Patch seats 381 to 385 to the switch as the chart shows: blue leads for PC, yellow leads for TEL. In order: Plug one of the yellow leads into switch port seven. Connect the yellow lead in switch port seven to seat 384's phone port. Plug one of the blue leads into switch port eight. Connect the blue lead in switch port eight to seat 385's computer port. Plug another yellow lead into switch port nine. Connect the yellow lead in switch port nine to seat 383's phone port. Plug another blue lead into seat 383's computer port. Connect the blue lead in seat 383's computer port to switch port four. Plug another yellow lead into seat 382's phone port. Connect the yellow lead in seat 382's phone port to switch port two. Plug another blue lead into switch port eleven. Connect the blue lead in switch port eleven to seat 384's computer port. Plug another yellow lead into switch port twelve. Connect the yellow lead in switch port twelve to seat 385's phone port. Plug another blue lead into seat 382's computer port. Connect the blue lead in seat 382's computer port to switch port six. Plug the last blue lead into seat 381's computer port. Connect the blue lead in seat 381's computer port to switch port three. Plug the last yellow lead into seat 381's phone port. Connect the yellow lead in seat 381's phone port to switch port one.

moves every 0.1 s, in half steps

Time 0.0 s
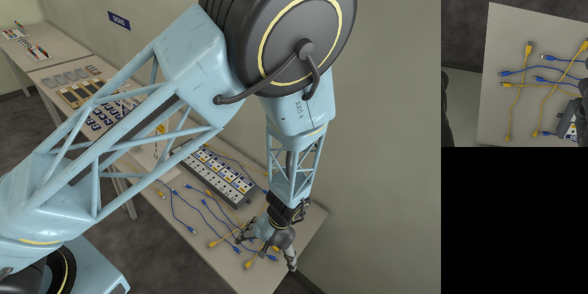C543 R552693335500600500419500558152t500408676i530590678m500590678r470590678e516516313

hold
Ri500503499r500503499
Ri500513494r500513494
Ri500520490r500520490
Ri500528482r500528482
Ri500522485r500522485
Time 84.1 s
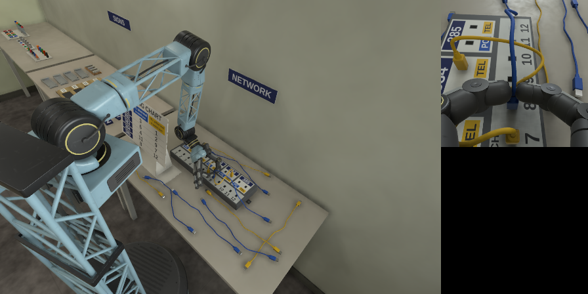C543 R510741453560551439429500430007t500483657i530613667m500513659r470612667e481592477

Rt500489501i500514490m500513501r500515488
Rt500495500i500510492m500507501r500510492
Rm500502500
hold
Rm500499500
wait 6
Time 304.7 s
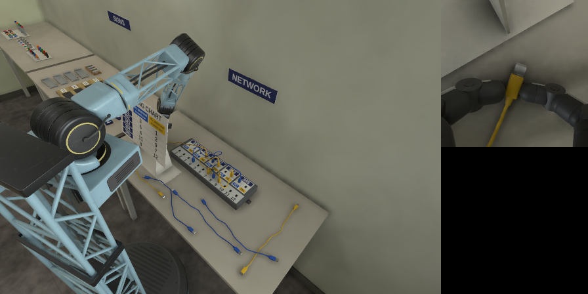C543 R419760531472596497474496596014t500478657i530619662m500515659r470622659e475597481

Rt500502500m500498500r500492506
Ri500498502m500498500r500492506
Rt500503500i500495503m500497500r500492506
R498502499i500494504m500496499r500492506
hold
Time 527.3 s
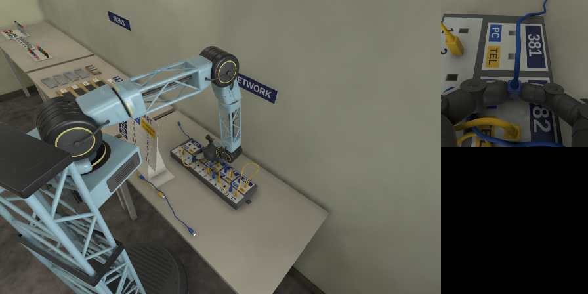C543 R489748500442559557571501570008t500483656i530595677m500514659r470595676e506594452

R496506502
R498500503
R498496503
R496496502
hold
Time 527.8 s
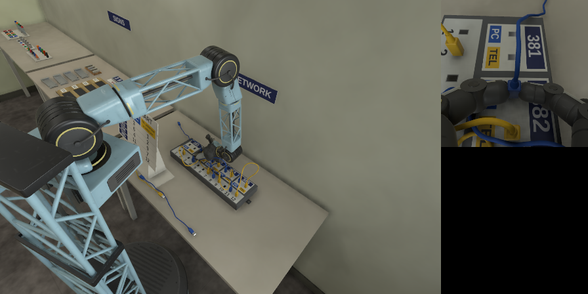C543 R489747500442558557571501570008t500483657i530595677m500514660r470595676e507593452

R499498502
hold
Rm500475484
R497502501t500511494i500508496m500482489r500508496
R497504501t500501498i500520488m500496496r500520489
R499506502t500494501i500521487m500506500r500519489
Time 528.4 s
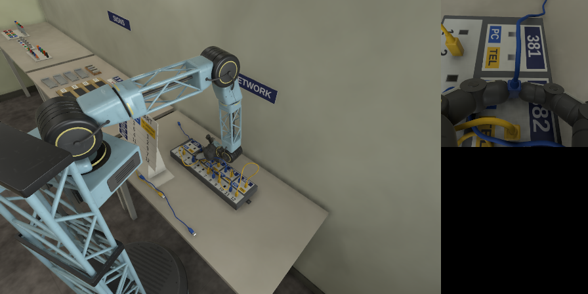C543 R490747500442558558571501570010t500482657i530607670m500515660r470607670e507594451

Rt500493501i500516489m500508500r500521485
R497504501t500494502i500514489m500509501r500519485
Rt500495501i500510492m500505501r500517485
Rt500496501m500501500r500512489
hold
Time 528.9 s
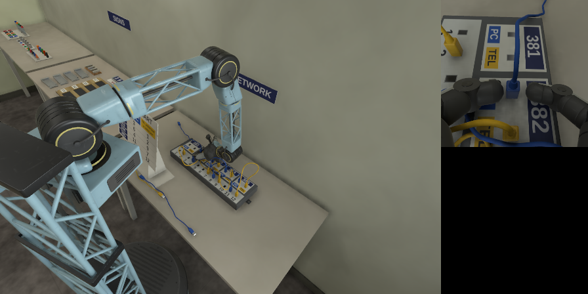C543 R490747500442558557571501570024t500476658i530624657m500522660r470631650e507594451

Rr500502498
Rr500499502
R497502498t500502500m500498500r500495505
R496488500t500502499m500498499r500493507
R495472501t500507497i500495504m500491496r500492507e499480497
R495466501t500502500i500500501m500499500r500498501e496472500
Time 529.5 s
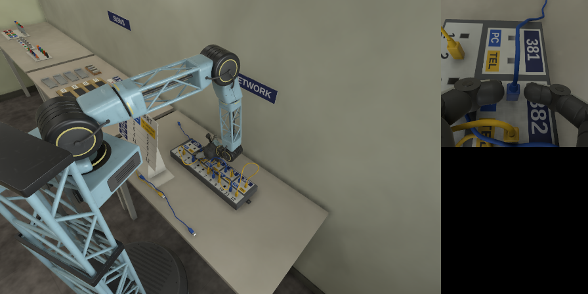C543 R489745500442557558571501570019t500477657i530624657m500519659r470623658e507591451

R496468500t500503499i500498502m500494498r500499500
R497482501t500499501i500503498m500503502r500503497
R500494500t500499501r500503497
Rr500503497
hold
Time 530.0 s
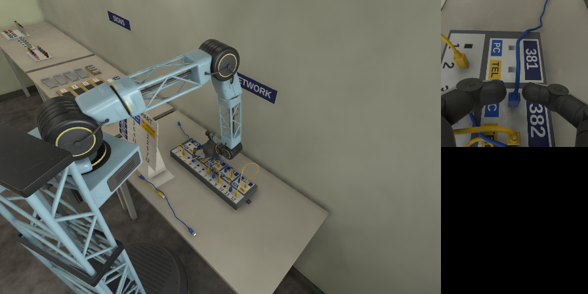C543 R489741500442557558571501570017t500479658i530624657m500519660r470617664e506588451

hold
Rt500504500m500497500r500509492
Rt500506500m500496500r500509492
Rm500496500
Rt500504500m500496500
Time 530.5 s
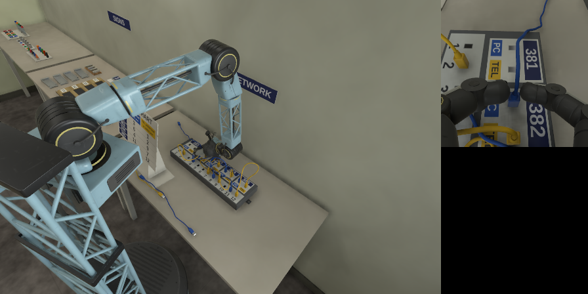C543 R489741500442557559571501570009t500483658i530624658m500516660r470620661e506588451

Rt500503500m500496500
Rt500503500m500496500
Rt500504500m500495500
Rt500504500m500495500
Rt500504500m500495500
Rt500505500m500495500
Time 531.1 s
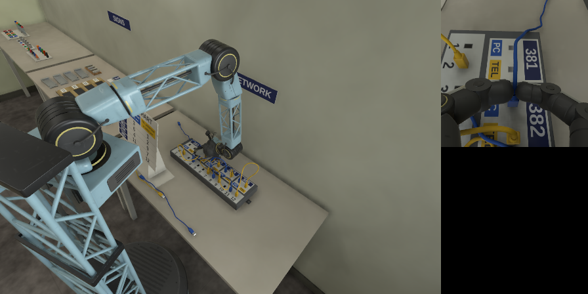C543 R489740500442557559571501570001t500487659i530624658m500511661r470620661e506588451

Rt500501498m500497498
Rt500504497i500499501m500493496r500503498
Ri500497502r500501499
Ri500496503
Ri500496503r500498502
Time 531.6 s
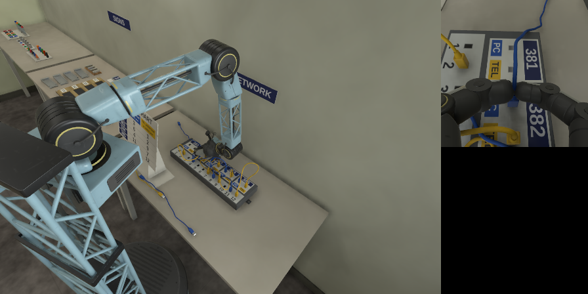C543 R489740500442557558571501570000t500487658i530620661m500510660r470621660e506588451

Ri500492506r500494504
Ri500492506r500494505
Ri500492506r500495504
R500502500r500494504
R500506500i500497502r500498502
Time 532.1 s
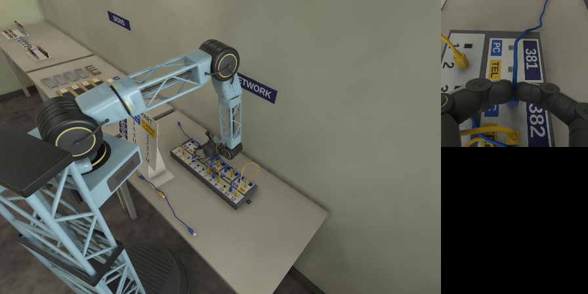C543 R489741500442557558571501570000t500487658i530611668m500510660r470612667e506588451

R500512500r500498501
R500516500r500499501
R497520501i500501499r500501499
R497522501i500502498m500494498r500500499
R497524501i500503498r500502498
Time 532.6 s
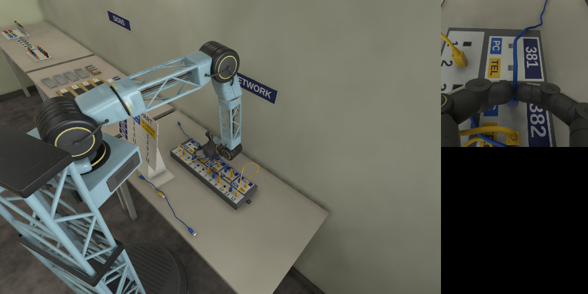C543 R489742500442557559571500570000t500487657i530611667m500510659r470612667e506589451

Rt500505499m500493498r500500499
Rt500506499i500501500m500492498r500500501
Rt500506498i500499501m500491497r500499501
Rt500507498i500498502m500490497r500498502
R500516500i500497502m500489496r500499500
R500510500r500498501
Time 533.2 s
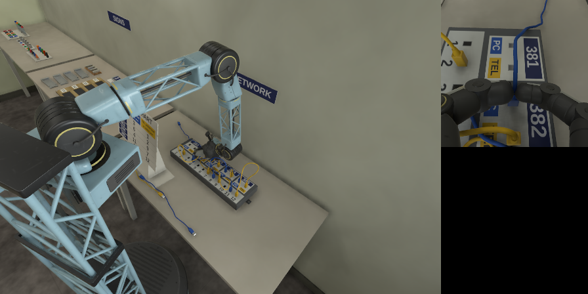C543 R489742501442557558571501570000t500487657i530612668m500510659r470612667e506589451

R500504500t500508497i500499500m500488495r500498501
R500500500i500498501r500496503
R498498499t500509496i500496502m500487494r500495503
hold
Rt500510495i500495503m500485492
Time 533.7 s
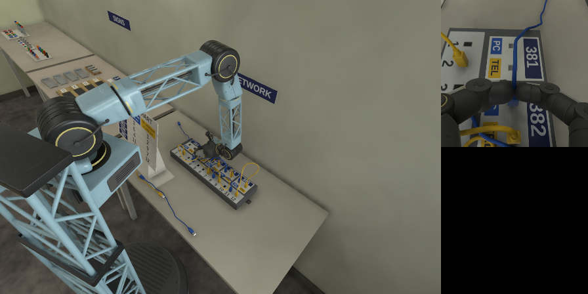C543 R489741500442557558572501570000t500487658i530607670m500510660r470606671e506588451

R499502502i500496502r500497502
Rt500510494i500496502m500484491r500496502
Rt500509495i500499501m500486492r500498501
Rt500502497i500509495m500495496r500508495
Rt500493499i500518488m500507499r500518488
Rt500489500i500518488m500512500r500519487
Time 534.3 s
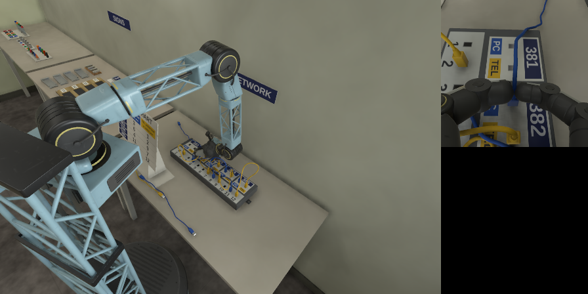C543 R489742500442557558571501570002t500486657i530611668m500511659r470611668e507589451

R497500501t500488501i500514489m500512501r500514489
Rt500490501
R501500498t500493501m500503501
Rt500495500r500504496
Rm500499500
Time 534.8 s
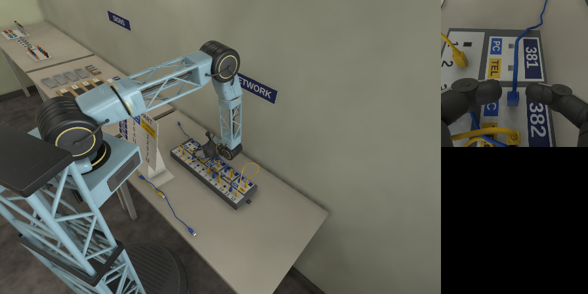C543 R489742500442557558571501570026t500474658i530624657m500522660r470621660e507589451

hold
Rt500500501
Rt500501501
Rt500502501
Rt500503500
hold
Rt500502500
Rt500502500
Rt500502499
R497500501
R497496501t500499499m500503500
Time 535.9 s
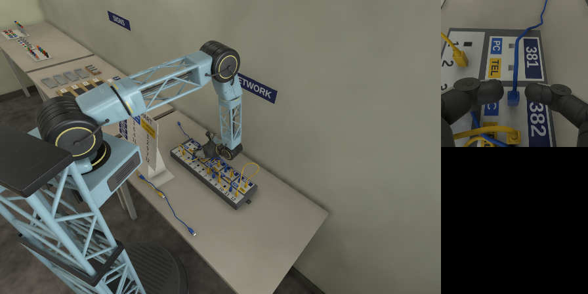C543 R489742500442557558571501570022t500476658i530624657m500522660r470622660e507589451

R499488502t500498500
R499472502t500497500m500502500
R502452501e487454502
R503430502t500499500
R503408502
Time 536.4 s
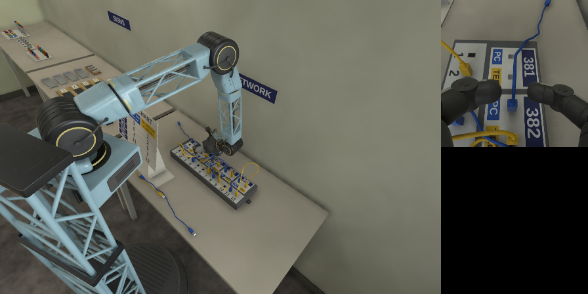C543 R489732501442557559572501570027t500474658i530624657m500524660r470622660e504579451

R502394501502494497500
R496388502502484492500e456398500
R488400509504470486500
R484422516504458481500
R483446518504450477500
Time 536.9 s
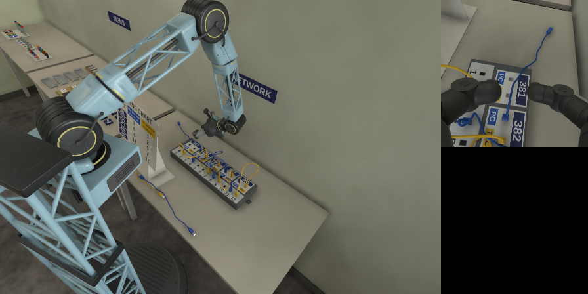C543 R487706502438562549557492582027t500474658i530624657m500524660r470622659e493555451

R482466522503448474500
R480480530503448474500
R475492539505448475500e438490552
R471502546505448475500
R463512552505448475500
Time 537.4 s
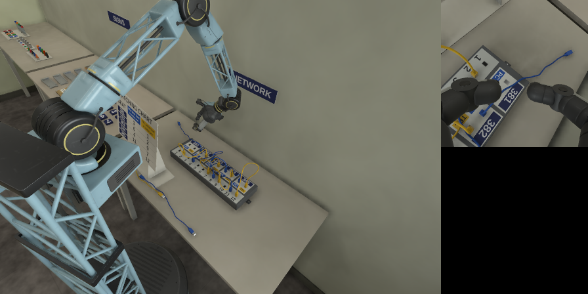C543 R482701510437575522511480597027t500474658i530624657m500524660r470622659e477549462

R459516559505448475500
R455518564507448476500
R452520570510448476500
R447524571510450476500
R446526573511450477500e421520551
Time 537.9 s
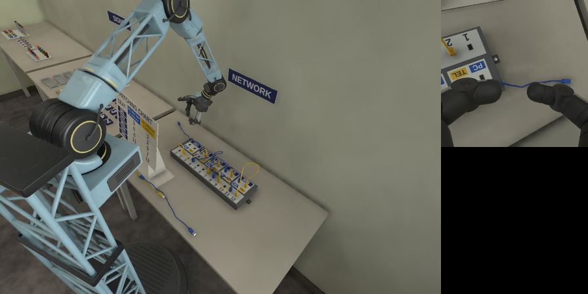C543 R470707526450586500460476589027t500474658i530624657m500524660r470622659e460553476

R448528574513450478500e422524550
R450532573513448478500
R454536571513448478500
R457540570514450480500
R461544570516450481500
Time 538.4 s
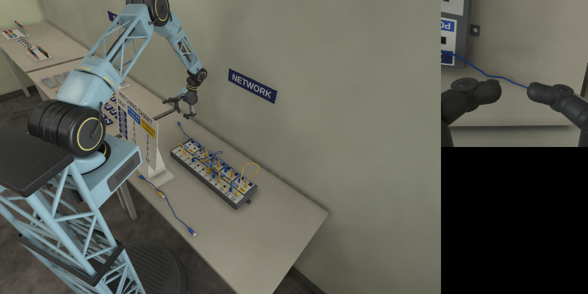C543 R458716545469595491420479557027t500474658i530624657m500524660r470622659e442561487

R467550569516448481500
R474556568517448482500
R481564565517448482500e460560530
R486570559516448484500e461566528
R489574558516448484500
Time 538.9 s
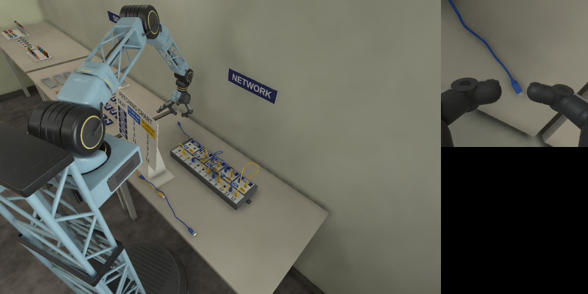C543 R452732563487599494401488510027t500474658i530624657m500524660r470622659e431577496

R490578557516448484500
R489576551515454486500
R491566539512464488500
R495546525507478492500
R497522510505490496500
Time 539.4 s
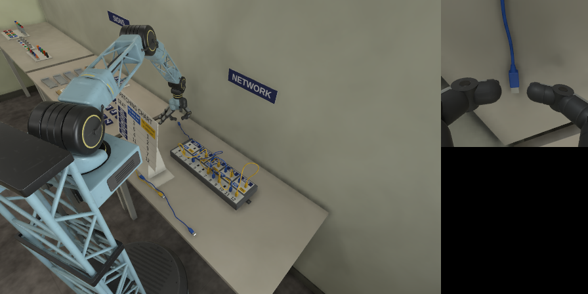C543 R449749575499600501404499473027t500474658i530624657m500524660r470622659e426595500

hold
hold
hold
R501518503500494500500
R500534504499488502500
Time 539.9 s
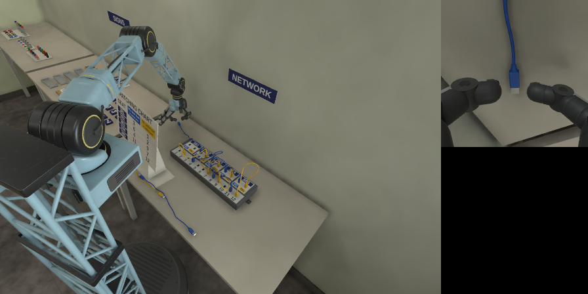C543 R449751576500600502405501470027t500474658i530624657m500524660r470622659e426596500

R500548504499484502500
R501548503500486500500
R500538500500492500500
R500522500
R501510498
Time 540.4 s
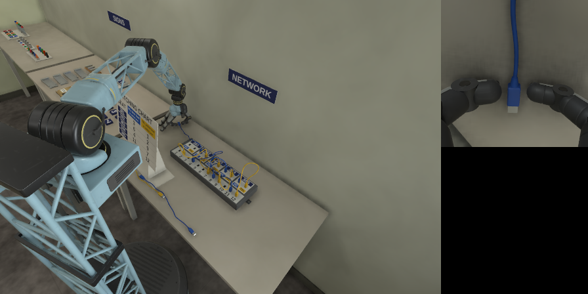C543 R449761576499600501408500461027t500474657i530624657m500524660r470622659e428606500

R501506498
Rm500501501
hold
Rt500501501m500499501r500503497
R501504498t500505501m500496501
R501502498
Rm500496501
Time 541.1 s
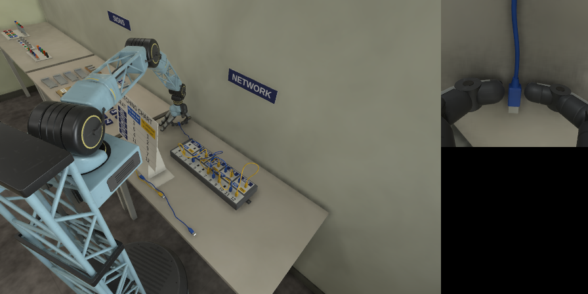C543 R449761576499600501408500461020t500478658i530624657m500520660r470621660e428606500

Rt500503500m500495500
R498502499t500503500m500495500
Rm500495500
Rt500503500m500495500
R498502499t500499500m500499500r500503497
Ri500498502r500502498
Ri500497503m500501500
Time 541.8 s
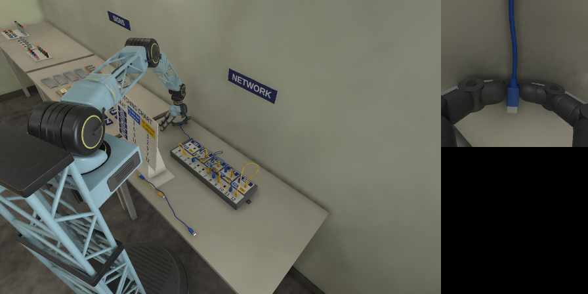C543 R449761576499600501408500461012t500480657i530624657m500515660r470620661e428606500

R500502500502500501500r500502498
R500502500509500505500
R500502500517500510500
R499502497525500517500
R499502497530500520500
